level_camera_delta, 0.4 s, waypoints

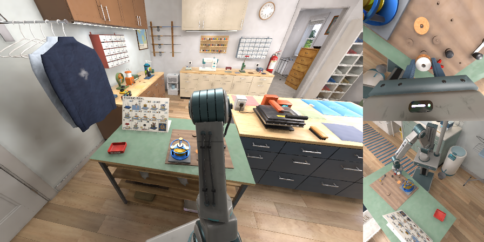R 180 621 522, -1 100 -1, 76 1 65, 41. Base. Camera 1540, 0 57 82, 100 0 0

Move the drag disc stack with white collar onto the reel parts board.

R501512500500500500494 B500500500
